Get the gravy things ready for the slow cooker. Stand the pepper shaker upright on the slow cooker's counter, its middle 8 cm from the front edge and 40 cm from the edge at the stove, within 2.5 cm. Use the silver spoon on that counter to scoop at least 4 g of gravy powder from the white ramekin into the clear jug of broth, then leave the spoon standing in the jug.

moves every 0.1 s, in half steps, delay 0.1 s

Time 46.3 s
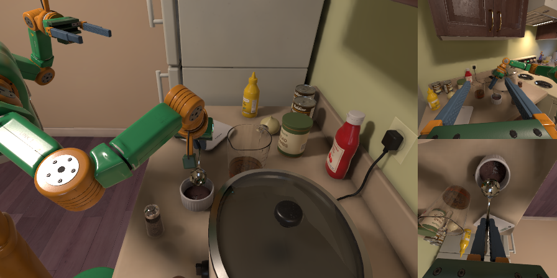C537 R493601377507582557401501511007e451565310 L426543417587506451451495413080e351584457

R495508491521498495500
R494510487529496492500
R495516485533498491500
R497520484528500490500
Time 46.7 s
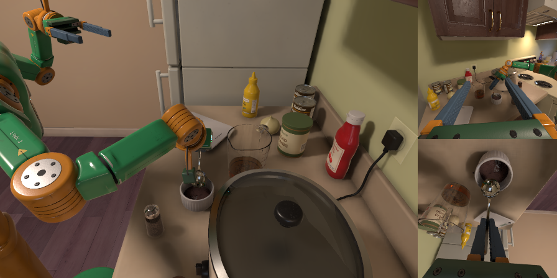C537 R493603376508572568400503509007e447562304 L426543417587506451451495413080e351584457

R500526487521500493500
R500530494513500496500
R498524501502500499500
R499516504488500502500
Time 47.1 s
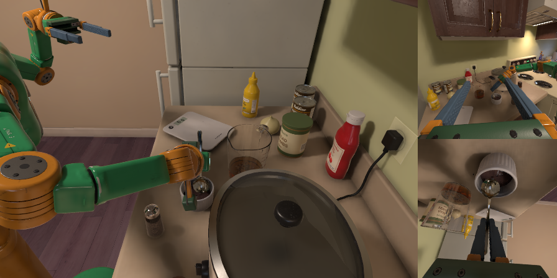C537 R493608374511559580401506510007e444559300 L426543417587506451451495413080e351584457

R500512506474500504500
R502514506468500504500
R503516503466496505500
R499516498466492505500
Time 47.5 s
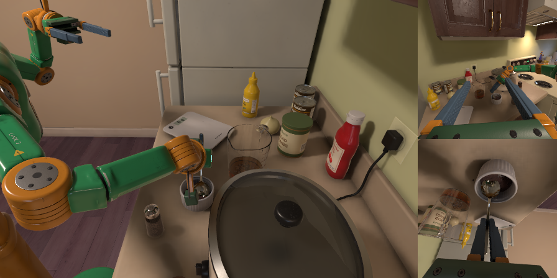C537 R494611374510571570401505509007e446564304 L426543417587506451452495413080e351584457

R492518494465486503500
R486518496467482503500
R482518502468480504500
R482518508467478503500
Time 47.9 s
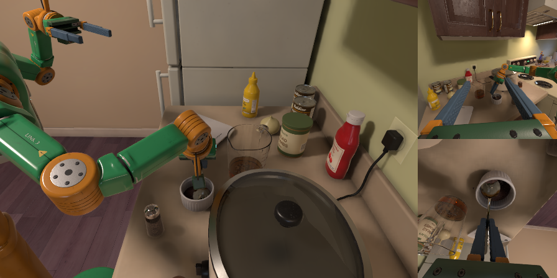C537 R493615374502586550400503499007e452568312 L427543417587506451452495413080e351584457

R484518514466478501500
R484516516468480500500
R484516514468482498500
R483516512466482499500
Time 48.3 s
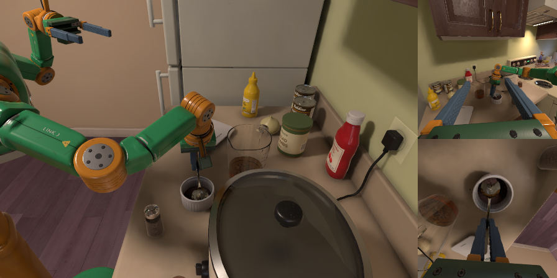C537 R491619376494596528401499483007e457570325 L427543417587506451452495413080e351584457

R485514511465484497500
R486512509465486495500
R485514507465488495500
R487514504464488493500
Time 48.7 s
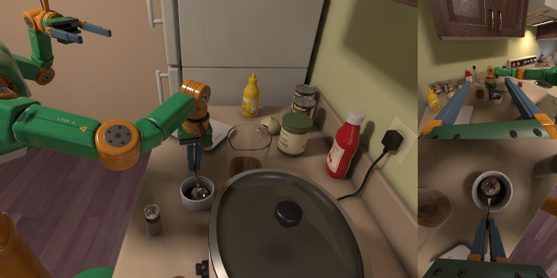C537 R488622378495600502404495473007e459569338 L426543417587506451452495413080e351584457

R486514503465488491500
R486514503465488491500
R487514500466490488500
R489510497466488488500
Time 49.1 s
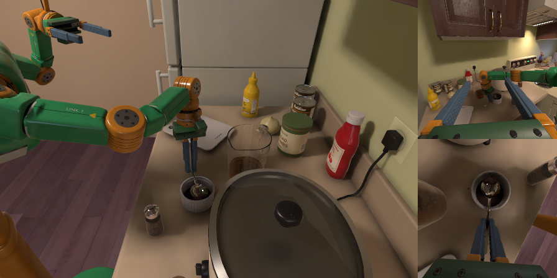C537 R486625379501597475406493466007e458569350 L426543417587506451452495413080e351584457

R491498499471486489500
R496478501478482491500
R502452506490478495500e506468513
R505432509497476499500e513452502
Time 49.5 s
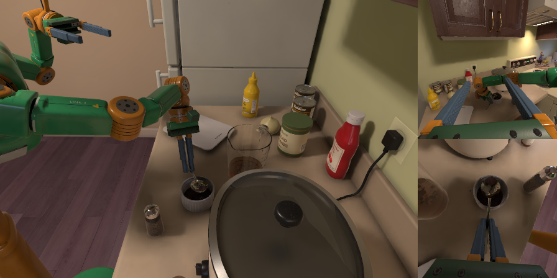C537 R485625379513589456409493458007e455569359 L426543417587506451451495413080e351584457

R507422508500474500500e515444499
R510422509501472502500e510440499
R516428511501472502500e507438502
R522434514500472500500e499446504
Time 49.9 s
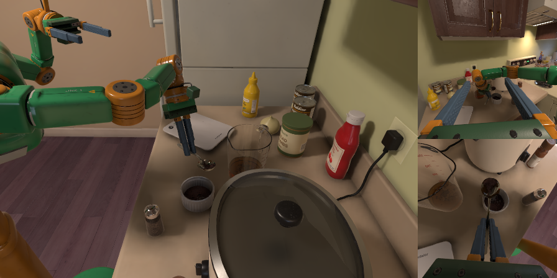C537 R487610382522588458419493442007e458558358 L426543417587506451451495413080e351584457

R531446517499468498500e496456508
R539458521499466498500e493462517
R546474525500468500500
R551486525501468497500
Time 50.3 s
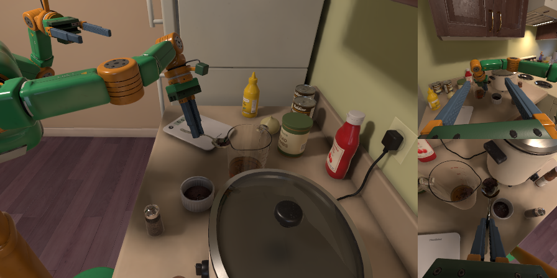C537 R493598386530588464434492425007e458548359 L426543417587506451451495413080e351584457

R555494526501468497500
R555500526501470497500
R544502519501476497500
R532500513501482496500
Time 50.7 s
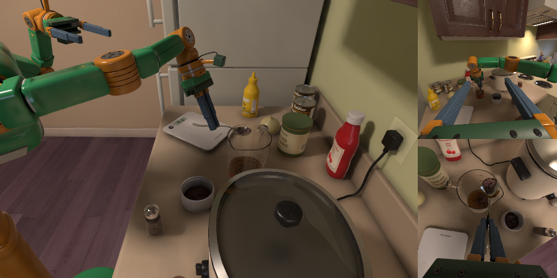C537 R504596391536589472452492413007e455547365 L426543417587506451452495413080e351584458

R516500503
hold
hold
R495500497500500500500
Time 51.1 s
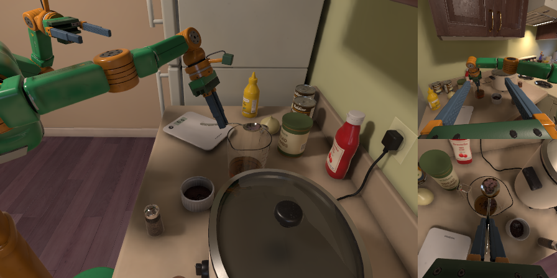C537 R509596393539589475459493409007e453548368 L426543417587506451451495413080e351584458

hold
hold
hold
R496500495
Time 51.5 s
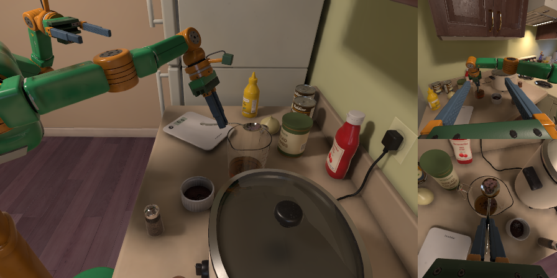C537 R509596394539589475459493409007e453548369 L426543417587506451451495413080e351584458

hold
hold
hold
R496500499504504499500
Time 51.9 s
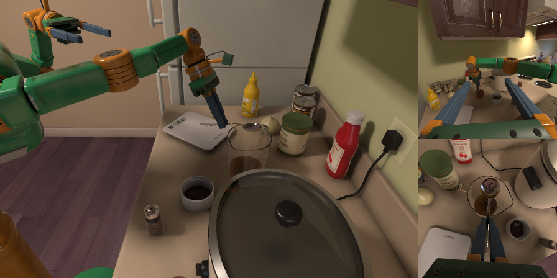C537 R509596393539589475459493409007e453548369 L426543417587506451451495413080e351584458

R497500505510510499500
R499500511516516499500
R501500516523522499500
R504500518528526497500
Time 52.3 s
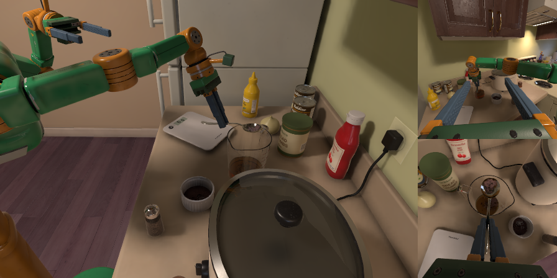C537 R509597395538590479453499412007e452548370 L426543417587506451451495413080e351584458

R503498516528528495500
R504496513528528495500
R506496513528526497500
R508494512530526496500e512496485
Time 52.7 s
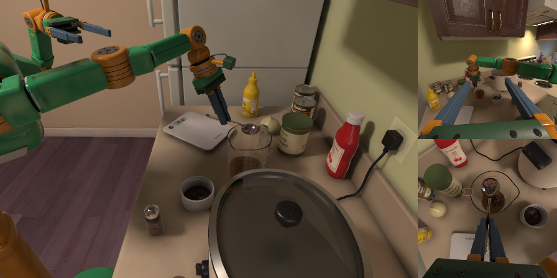C537 R511596399537592489437516424007e450547372 L426543417587506451451495413080e351584458

R508494510528526497500e520498477
R507494508528526497500
R507492508529526499500
R508492506529526499500
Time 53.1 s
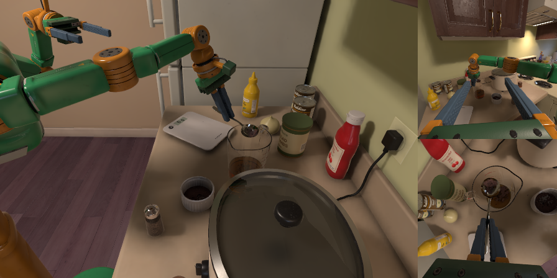C537 R514595402538593501424531443007e454547367 L426543417587506451451495413080e351584458

R509492503528528497500
R511490501528528497500
R510490499529526499500
R509490497529526499500
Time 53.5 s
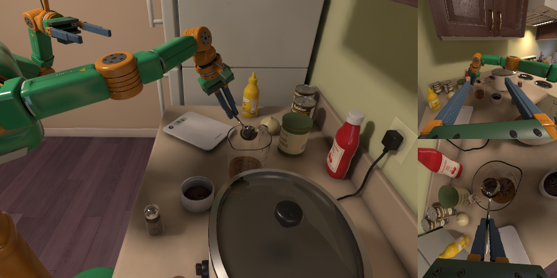C537 R517594404541591512416542467007e457547359 L426543417587506451451495413080e351584458

R509488497528526497500
R511488494528528497500
R510490492528528497500
R511490490529526499500
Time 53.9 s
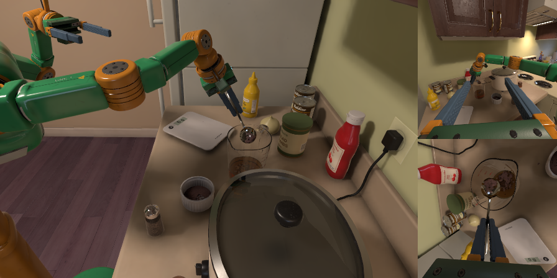C537 R520591403546586522412548493007e460548351 L426543417587506451451495413080e351584458

R511490488529526499500
R510492486527526499500
R509494482527526499500
R508502480528524503500
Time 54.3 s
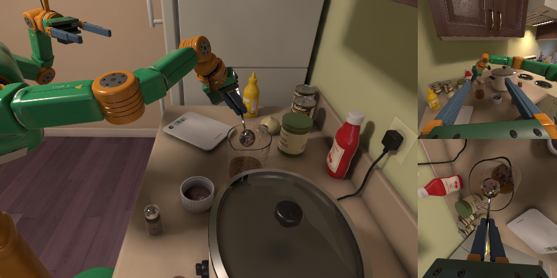C537 R523590401552580530414548520007e461550343 L426543417587506451451495413080e351584458

R510514480532522508500
R513528477532516515500
R515540476532512519500
R516550473530510520500
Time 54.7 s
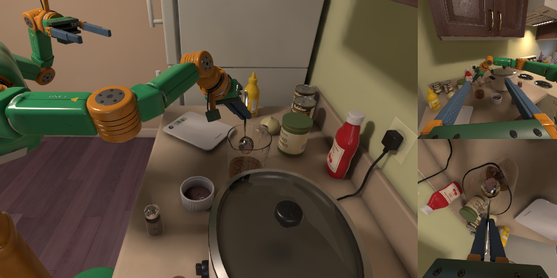C537 R525593397552576539417535543007e461554335 L426543417587506451451495413080e351584458

R515554474528508520500
R513552475525508519500
R511550477522506516500
R505542484514504510500
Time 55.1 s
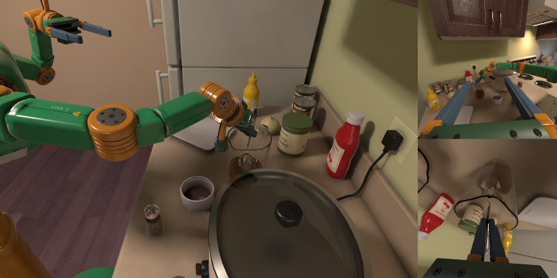C537 R529604393544573553416512553007e460560332 L426543417587506451451495413080e351584458

R499534492506502504500
R495526497
R496518499
R496508499
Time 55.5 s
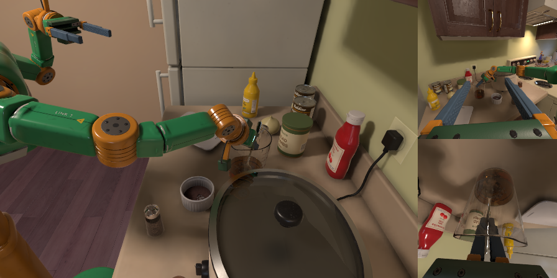C537 R530612391541571557416504555007e460565333 L426543417587506451451495413080e351584458

hold
hold
hold
hold
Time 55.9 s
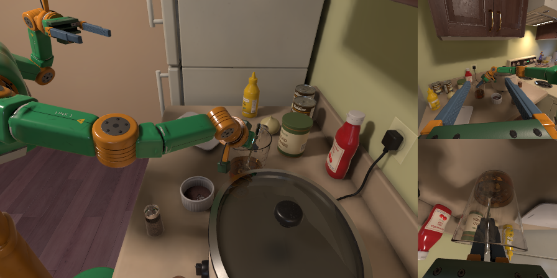C537 R530613391541571557416505555007e460565334 L426543417587506451451495413080e351584458

hold
R496500499500500500515
hold
hold
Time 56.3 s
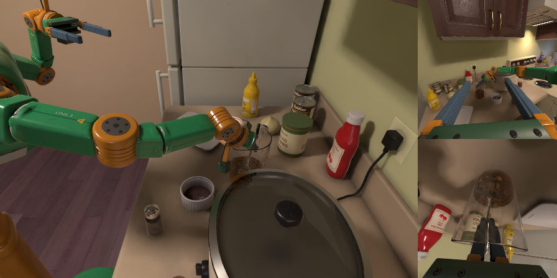C537 R530613391541571557416505555015e460565334 L426543417587506451451495413080e351584458

hold
hold
R492492496
R489484491
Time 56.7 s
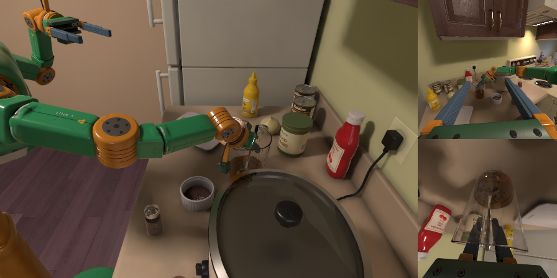C537 R530613391541571557416504555022e460565334 L426543417587506451451495413080e351584458

R483470480502500499500
R476456472
R470444466
R463438466500500500513
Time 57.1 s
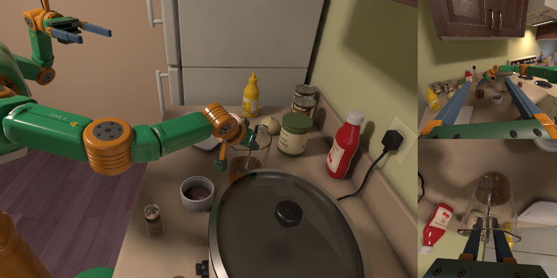C537 R528607387541571557417505555022e459563326 L426543417587506451451495413080e351584458

R457434466
R451432468501500502540
R453442474501498502535
R465458482
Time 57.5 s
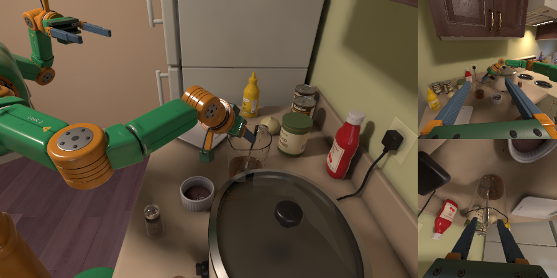C537 R520594379542571556417505556056e455557314 L426543417587506451451495413080e351584458

R478476491
R491490497
hold
hold
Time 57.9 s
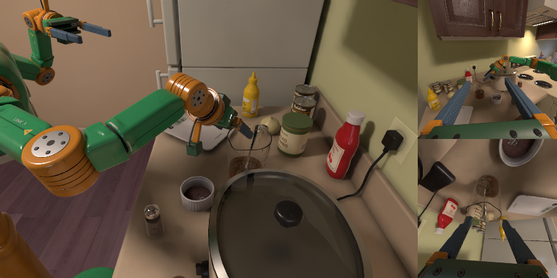C537 R515589376541571557417505555070e452555309 L426543417587506451451495413080e351584458

hold
hold
hold
hold
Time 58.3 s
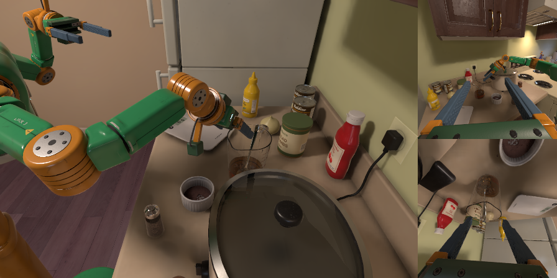C537 R515589376541571557416504555070e452555310 L426543417587506451451495413080e351584458

hold
hold
hold
hold
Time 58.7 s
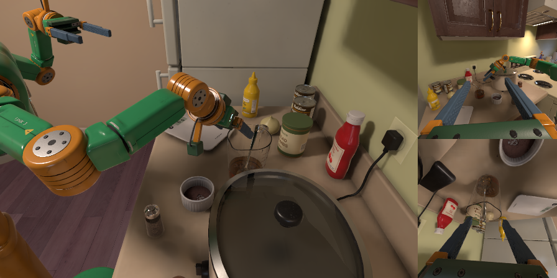C537 R515589376541571557416504555070e452555310 L426543417587506451451495413080e351584458

hold
hold
hold
hold
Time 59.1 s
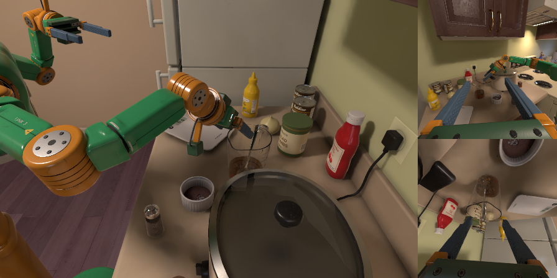C537 R515589376541571557416504555070e452555310 L426543417587506451451495413080e351584458

hold
hold
hold
hold
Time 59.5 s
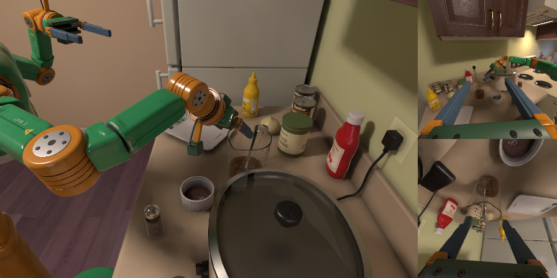C537 R515589376541571557416504555070e452555310 L426543417587506451451495413080e351584458

done
